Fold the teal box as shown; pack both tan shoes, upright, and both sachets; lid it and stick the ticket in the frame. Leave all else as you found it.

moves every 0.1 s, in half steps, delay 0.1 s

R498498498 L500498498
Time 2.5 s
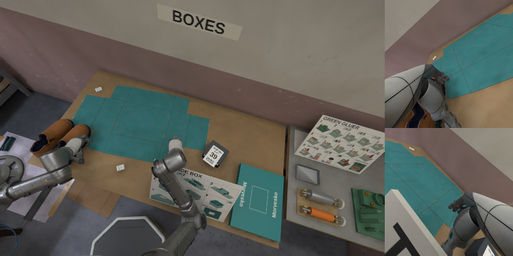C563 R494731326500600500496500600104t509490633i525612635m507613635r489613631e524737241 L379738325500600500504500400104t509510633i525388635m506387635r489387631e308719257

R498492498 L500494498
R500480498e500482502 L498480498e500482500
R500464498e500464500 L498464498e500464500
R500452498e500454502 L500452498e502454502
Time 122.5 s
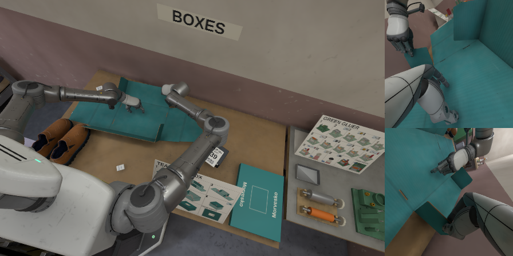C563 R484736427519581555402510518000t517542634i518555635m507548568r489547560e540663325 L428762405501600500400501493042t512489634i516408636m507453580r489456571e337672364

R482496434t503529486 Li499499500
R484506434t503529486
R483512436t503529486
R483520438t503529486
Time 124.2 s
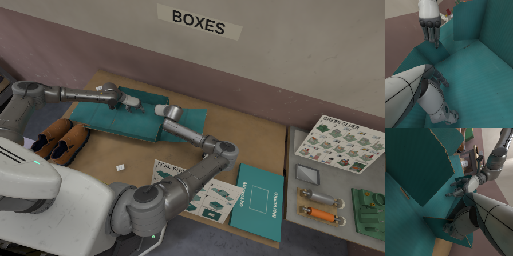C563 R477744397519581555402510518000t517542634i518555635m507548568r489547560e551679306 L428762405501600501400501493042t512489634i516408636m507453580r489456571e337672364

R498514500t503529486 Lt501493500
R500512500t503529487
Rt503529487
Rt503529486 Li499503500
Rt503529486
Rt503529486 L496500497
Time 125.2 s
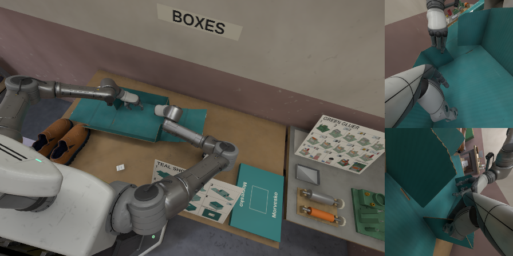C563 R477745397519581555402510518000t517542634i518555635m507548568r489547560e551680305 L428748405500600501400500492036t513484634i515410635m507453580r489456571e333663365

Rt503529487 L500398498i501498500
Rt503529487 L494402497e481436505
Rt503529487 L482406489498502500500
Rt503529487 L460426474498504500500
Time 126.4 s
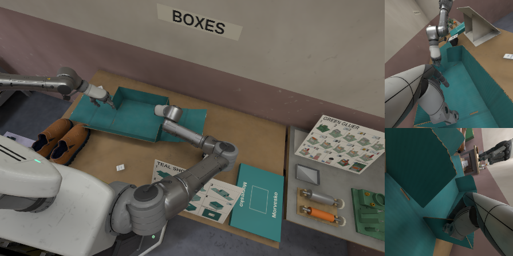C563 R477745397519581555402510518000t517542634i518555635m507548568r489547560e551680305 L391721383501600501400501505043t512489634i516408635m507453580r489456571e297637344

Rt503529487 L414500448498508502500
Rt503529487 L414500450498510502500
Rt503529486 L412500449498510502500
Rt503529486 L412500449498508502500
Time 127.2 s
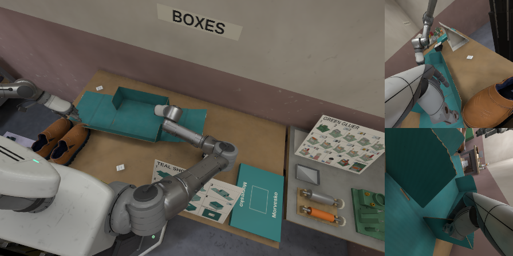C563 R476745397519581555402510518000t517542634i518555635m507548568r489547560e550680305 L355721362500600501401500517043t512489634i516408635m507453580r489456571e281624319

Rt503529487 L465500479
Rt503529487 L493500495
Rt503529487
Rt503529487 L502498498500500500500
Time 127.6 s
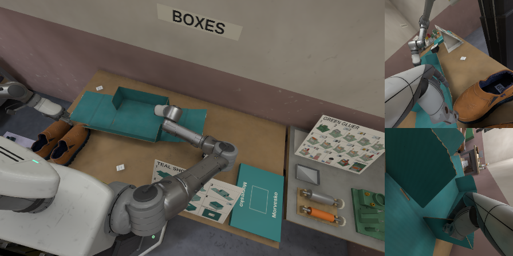C563 R476745397519581555402510518000t517542634i518554635m507548568r489547560e550680305 L348721359500600500402500520043t512489634i516408635m507453580r489456571e279619313

Rt503529487
Rt503529487
Rt503529487
Rt503529486
Rt503529486 L504500501
Rt503529487 L504502501
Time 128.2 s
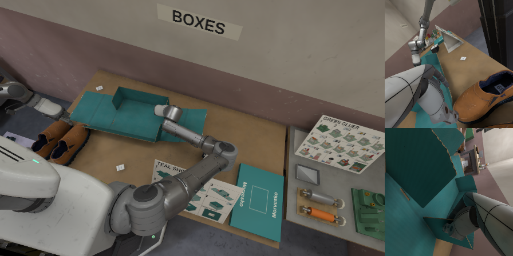C563 R476745397519581555402510518000t517542634i518555635m507548568r489547560e550680305 L348721358500600500402500519043t512489634i516408635m507453580r489456571e279620313

Rt503529487
Rt503529487
Rt503529487
Rt503529487
Rt503529487 Lt501493502i500491499m499500505r500500501
Rt503529486 Lt505468501i503474495m498492531r500503514
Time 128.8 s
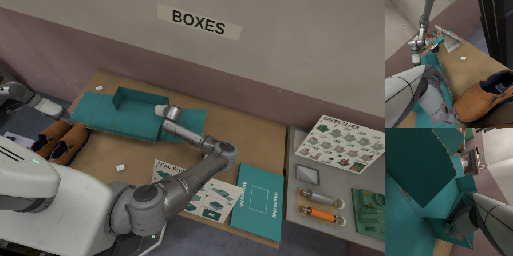C563 R476745397519581555402510518000t517542634i518555635m507548568r489547560e550680305 L348721359500600500402500519043t512489634i516408635m507453580r489456571e279620313

Rt503529486 Lt511439492i507449480m497448555r497477549
Rt503529486 Lt516420471i510450474m498400537r493423554
Rt503529487 Lt514433464i509469480m500396503r492390520
Rt503529487 Lt509462473i506488490r495408485
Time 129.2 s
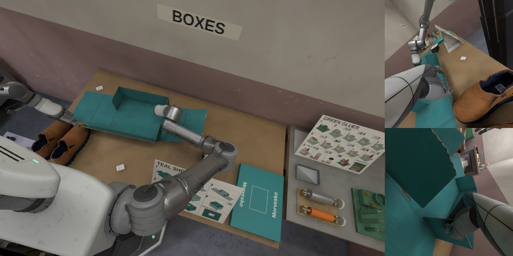C563 R476745397519581555402510518000t517542633i518555635m507548568r489547560e550680305 L348721359500600500402500519036t524421622i524355615m503382637r485413630e279620313

Rt503529487 Lt503486488i503494494m501477484r498455475
Rt503529487 Lt500498498i502499500m500502501r500489491
Rt503529487 Lt499503501i502509508m500550520r501522516
Rt503529486 Lt498510501i502526520m501603500r505582520
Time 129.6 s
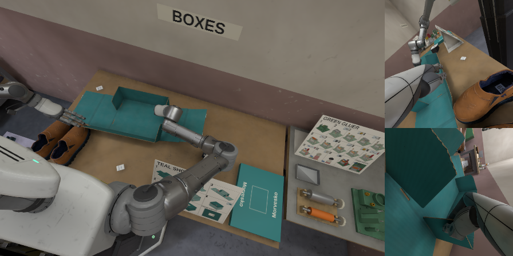C563 R476745397519581555402510518000t517542634i518555635m507548568r489547560e550680305 L348721359500600500402500519035t530397603i529348608m505344619r481345607e279620313

Rt503529486 Lt497515500i502527519m501605457r508611480
Rt503529487 Lt498515499i502518511m500565438r507586441
Rt503529487 Lt498510500i500511505r504537441
Rt503529487 Li500507503r501504472
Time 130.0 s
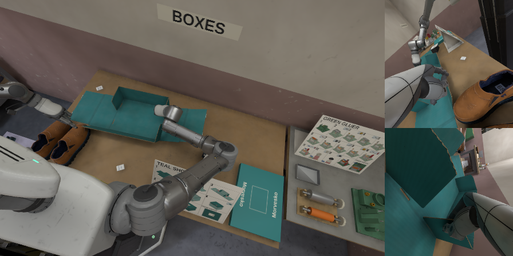C563 R476745397519581555402510518000t517542634i518555635m507548568r489547560e550680305 L348721359500600500402500519000t528411602i532376629m506457582r489460582e279620313

Rt503529487 Lt500502500r500500493
Rt503529487 L502502498m500500497r500499495e500512498
Rt503529486 L502538498
Rt503529486 L502578500
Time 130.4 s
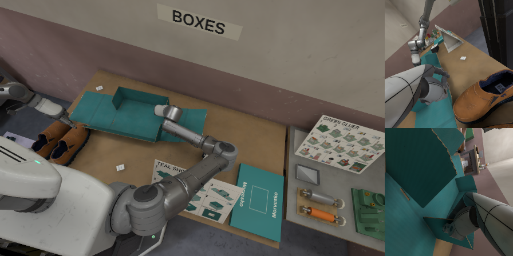C563 R476745397519581555402510518000t517542634i518555635m507548568r489547560e551680305 L348722359500600500402500519000t527414602i531382631m505457575r490460565e279621313

Rt503529487 L504592513m500500497
Rt503529487 L506588525
Rt503529487 L506580536
Rt503529487 L507570542m501500497
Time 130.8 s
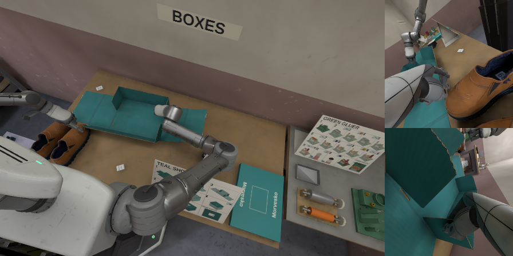C563 R476745397519581555402510518000t517542634i518555635m507548568r489547560e551680306 L349742363500600499402501519000t527414602i531382631m505457573r490460564e281633321

Rt503529487 L510542555502502500500e524544545
Rt503529486 L512512565502504500500
Rt503529486 L513498572502506502500
Rt503529486 L515498572502506502500m500500497
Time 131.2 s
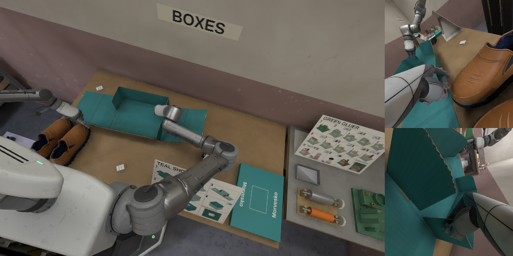C563 R476745397519581555402510518000t517542634i518555635m507548568r489547560e551681306 L350750375501600500402501522000t527414601i532382631m506456573r490460564e285644330

Rt503529487 L532498579500508500500i499500500
Rt503529487 L549500586500510500500
Rt503529487 L571508580502512502500i499499500e570540572
Rt503529487 L587512567502512502500m500500498e578536571
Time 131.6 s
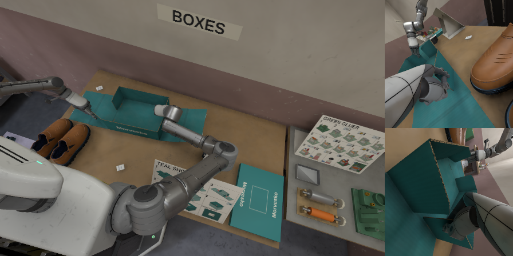C563 R476745397519581555402510518000t517542634i518555635m507548568r489547560e551681306 L358750393501600499404501529000t527414601i532382631m506456571r490460564e294652341

R502510498t503529486 L596508542502514502500
Rt503529486 L598500518502516502500i499499499
Rt503529487 L596500495502520500500i499498499
Rt503529487 L595506481502524500500e559518535
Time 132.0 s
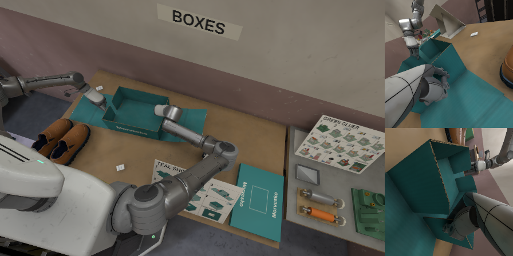C563 R476745397519581555402510518000t517542633i518555635m507548568r489547560e551680306 L379752401500600499408500540000t527414601i531383632m505456570r490460564e309659354

Rt503529487 L588516465502526500500e555518530
Rt503529487 L577522455502526500500e549522523
Rt503529487 L558524450500524500500e538524515
Rt503529487 L540524450500520500500e527522509
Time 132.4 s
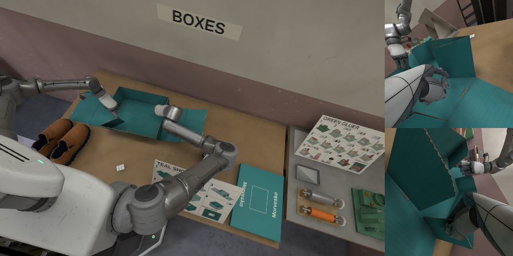C563 R476745397519581555402510518000t517542634i518555635m507548568r489547560e551680306 L397756394500600500418500558000t527414601i530381631m505456570r490460564e321663360

Rt503529487 L524522456500514500500e516518503
Rt504529486 L513520462500510498500i501499499e508514499
Rt504529486 L504512476e502510498
Rt504529486 L502504490500502500500
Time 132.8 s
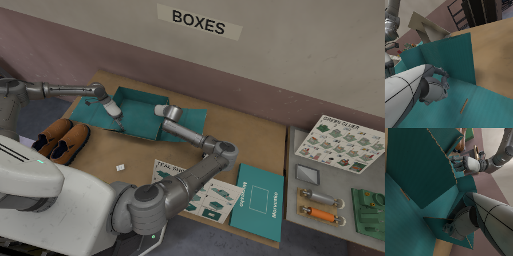C563 R476745397519581555402510518000t517542633i518555635m507548568r489547560e551680306 L402760385500600500424500566000t527414601i529381631m505456570r490460564e324666361

Rt503529487
Rt503529487 L498498502i502500500
Rt503529487 L487484528500492500500i503500500
Rt503529487 L473468556500482500500
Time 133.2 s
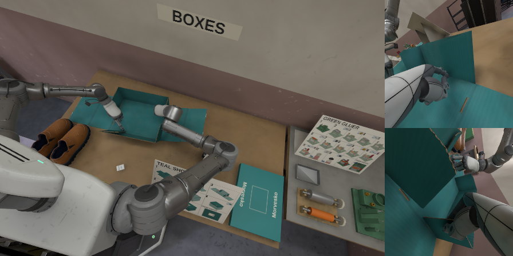C563 R476745397519581555402510518000t517542634i518555635m507548568r489547560e551680306 L401760385500600499424501565000t527414601i531381630m505456570r490460564e324667361

Rt503529487 L454464563500476500500
Rt504529486 L439468556502472500500
Rt504529486 L423476543502472500500e459476482
Rt504529487 L415482531500474500500i499500501e454476475
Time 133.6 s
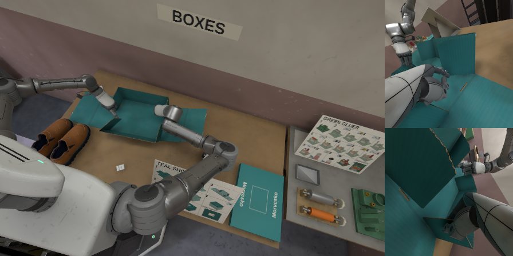C563 R476745397519581555402510518000t517542633i518555635m507548568r489547560e551680306 L390753398500600500413500549000t527414601i532381630m505456570r490460564e318663359

Rt504529487 L413476519500476500500e452474473
Rt503529487 L417462509500480502500
Rt504529487 L449438503
Rt504529487 L484416499500498500500
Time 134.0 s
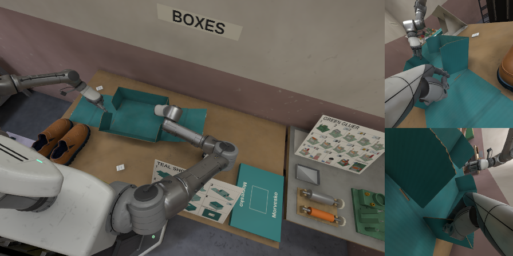C563 R476745397519581555402510518000t517542634i518555635m507548568r489547560e551680306 L371746402500600500406500535000t527414602i532381631m505456570r490460564e307656352

Rt504529486 L500404500
Rt504529486 L504402499e487448494
Rt504529486 L502404498e491446496
Rt504529487 L502404498
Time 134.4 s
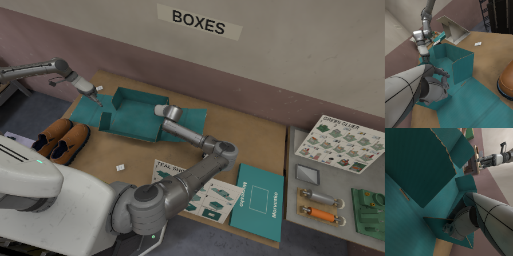C563 R476745397519581555402510518000t517542633i518555635m507548568r489547560e551680306 L371726402500600501406500535000t527414601i531381631m505456570r490460564e301644349

Rt503529487 L502404498
Rt504529487 L502408500
Rt504529487 L502440500
Rt504529486 L502478498
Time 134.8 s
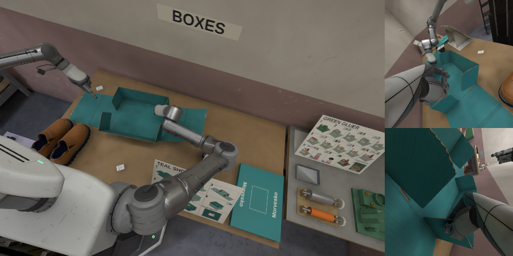C563 R476745397519581555402510518000t517542634i518555635m507548568r489547560e551681306 L371706402500600501406500535000t527414601i531381631m505456570r490460564e299635346

Rt504529486
Rt504529486
Rt504529487 L502500498
Rt504529487 Lt498507509i499497498m500500503
Rt504529487 Lt492531529i497490493m500493525r499500515
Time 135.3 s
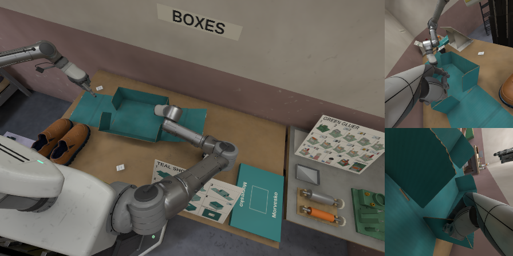C563 R476745397519581555402510518000t517542633i518555635m507548568r489547560e551681306 L371705402500600500406500535000t527414602i531381631m505456570r490460564e299634346

Rt504529487 Lt483583533i495482486m500464547r498482545
Rt504529487 Lt482606512i495481484m501421544r497438556
Rt504529486 Lt487587492i496488489m501409518r498400529
Rt504529486 Lt493553479i498493493r501416502
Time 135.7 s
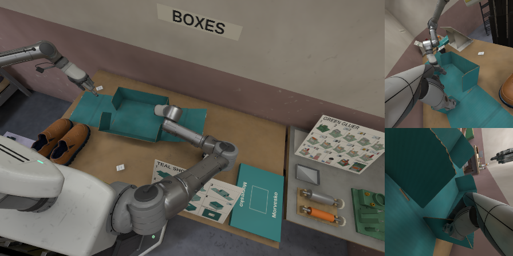C563 R476745397519581555402510518000t517542634i518555635m507548568r489547560e551681306 L371705402500600500406500535074t513485637i527365619m505424617r488444608e299634346

Rt504529486 Lt497524485m500473490r502454487
Rt504529487 Li500498498m500492495r502486492
Rt504529487
Rt504529487 Lt500501499
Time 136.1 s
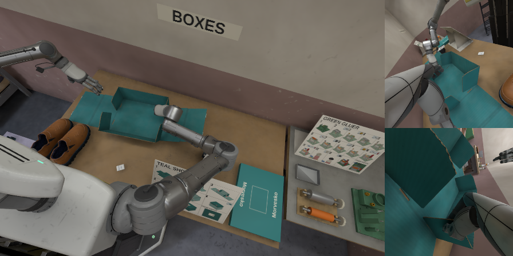C563 R476745397519581555402510518000t517542633i518555635m507548568r489547560e551681306 L371705402500600500406500535104t506539615i525358612m506359613r489359610e299634346

Rt504529487 Li503503504m499503504r494503505
Rt504529487 Li503500501m499503504r493503505
Rt504529486 Li502499500m499503504
Rt504529486 Li501496498m499503505r498503504
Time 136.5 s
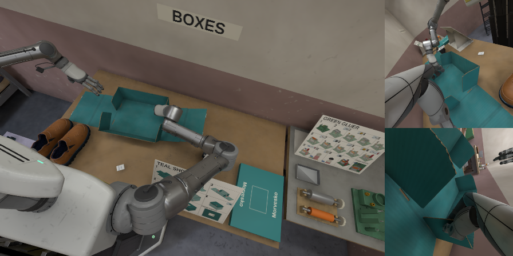C563 R476745397519581555402510518000t517542634i518555635m507548568r489547560e551681306 L371705402500600500406500535104t506539615i527359614m505360616r483360613e299634346

Rt504529486 Lr500501503
Rt504529487 Li500497499m500503504
Rt504529487 Li500497498m500503504r500498500
Rt504529487 Li500497498r500497499
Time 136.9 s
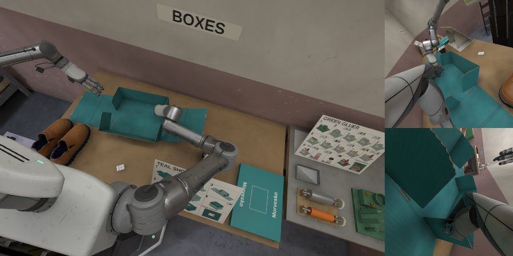C563 R476745397519581555402510518000t517542633i518555635m507548568r489547560e551681306 L371705402500600500406500535104t506539615i528355612m505363621r482361616e299634346

Rt504529487 Li500497497m500500502r500496498
Rt504529487 Li500497498m500498501r500497498
Rt504529486 Lr500497498
Rt504529486 Lm500497500r500497499
Rt504529486 Li501498499m500497500
Rt504529487 L502500498500496500500i501498498m500497499r500498499
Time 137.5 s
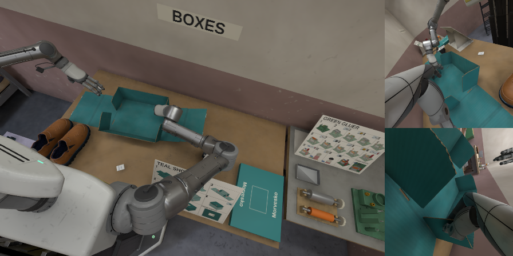C563 R476745397519581555402510518000t517542633i518555635m507548568r489547560e551681306 L371705402500600500406500535104t506539615i528350609m505362623r482355613e299634346

Rt504529487 L509502494500484502500i501497498m500497500r500497498
Rt504529487 L516504489499472504500i500497497m500497499
Rt504529487 L521506488499466504500m500497499r500497499e492488490
Rt504529486 L521508488500466502500m500496499r499498499e492488490
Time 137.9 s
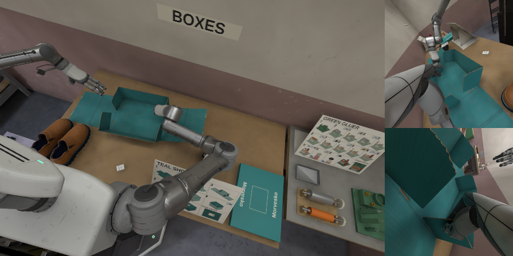C563 R476745397519581555402510518000t517542634i518555635m507548568r489547560e551681306 L372706401498600499403499524104t506539615i529346606m505358623r482352612e297633345

Rt504529486 L518508489500466502500i500499499r499497498e494486491
Rt504529486 L519508487499464504500m500497499r499496497e495490493
Rt504529487 L521506488499466504500m500497499e497494495
Rt504529487 L521506488500466502500m500497499r500497497
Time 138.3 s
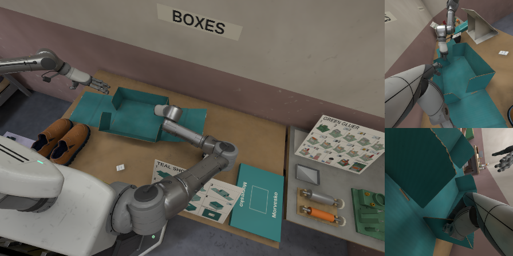C563 R476745397519581555402510518000t517542633i518555635m507548568r489547560e551680306 L376708399496600497400496497104t506539615i529345604m505354622r481348609e295630342

Rt504529487 L521506488500466502500m500497499r500497497
Rt504529487 L521506488500466502500m500497499
Rt504529486 L521508488500466502500m500497499
Rt504529486 L521508488500466502500m500497499
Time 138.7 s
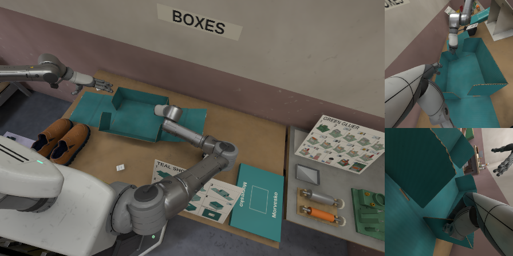C563 R476745397519581555402510518000t517542634i518555635m507548568r489547560e551680306 L380709396494600495405493471104t506539615i529345604m505350620r481344605e294629341

Rt504529486 L521508488499466504500m500497498
Rt504529487 L519508485499466504500m500497498
Rt504529487 L519508487500466502500m500497498
Rt504529487 L520508489500466502500
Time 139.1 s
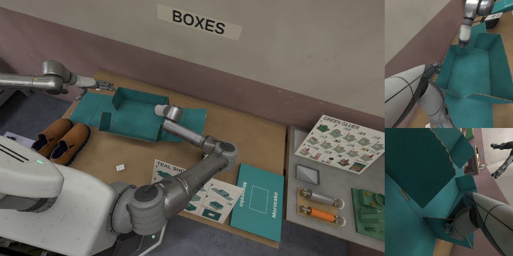C563 R476745397519581555402510518000t517542633i518555635m507548568r489547560e551680306 L384711394493599492416490447104t506539615i529345604m505346618r481343605e294631341

Rt504529487 L521510488499464504500m500498499
Rt504529486 L521508488499464504500m500498499
Rt504529486 L519506487499466504500m500498499e515518519
Rt504529486 L519508487499466504500m500498498
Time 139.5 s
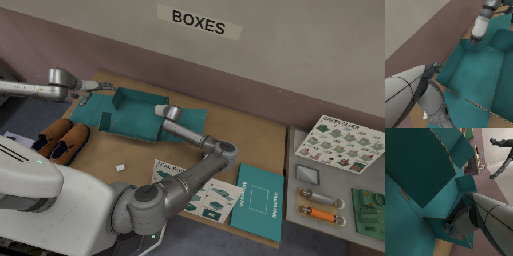C563 R476745397519581555402510518000t517542634i518555635m507548568r489547560e551680306 L388713391494599490433488426104t506539615i529345604m505343617r481343605e296637343

Rt504529487 L520508489499466504500m500498498
Rt504529487 L518508489500468502500
Rt504529487 L512504492502482502500m500499500
Rt504529487 Lm500499500
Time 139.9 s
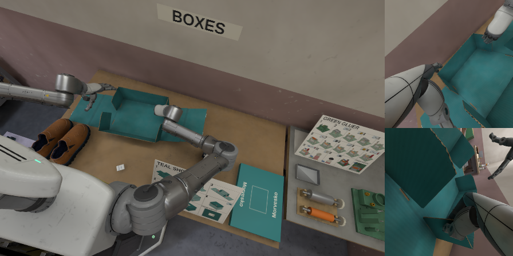C563 R476745397519581555402510518000t517542634i518555635m507548568r489547560e551680306 L392715389495599487455486412104t506539615i529345604m505340614r481343605e300642348

Rt504529486 L502498498500500500500m500499500
Rt504529486 Lm500498498
Rt504529486 L501502496502498500500m500497498
Rt504529487 L502516480508488499500
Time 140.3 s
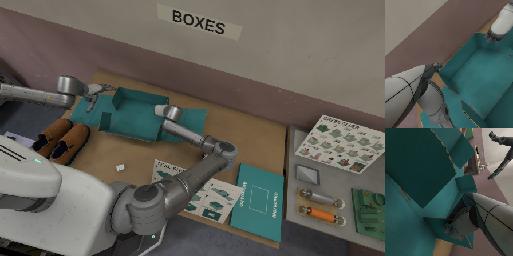C563 R476745397519581555402510518000t517542633i518555635m507548568r489547560e551680305 L393715389495599488457486411104t506539615i529345604m505339614r481343605e300643348

Rt504529487 L503530462517478497500m500498498
Rt504529487 L503536452523474494500m500498498
Rt504529487 L503538450523472494500
Rt504529487 L505538450523472494500
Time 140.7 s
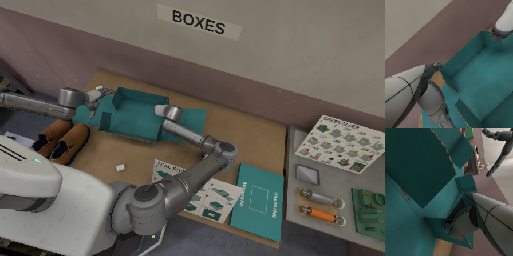C563 R476745397519581555402510518000t517542634i518555635m507548568r489547560e551680305 L393720383498600499470498405104t506539615i529345604m505336611r481343605e300653346

Rt504529486 L504540454523474494500
Rt504529486 L504544458523478496500e523594488
Rt504529486 L503550464525482496500e523588486
Rt504529487 L502548480521490498500
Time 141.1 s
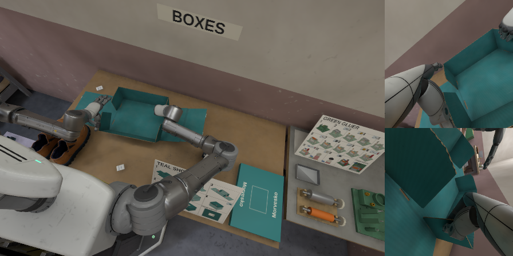C563 R476745397519581555402510518000t517542633i518555635m507548568r489547560e551680306 L394729374501599516490516402104t506539615i529345604m505334610r481344605e303673343

Rt504529487 L502540498514498501500
Rt504529487 L505524517504500501500
Rt504529487 L508506532494500501500
Rt504529486 L509500540492500501500
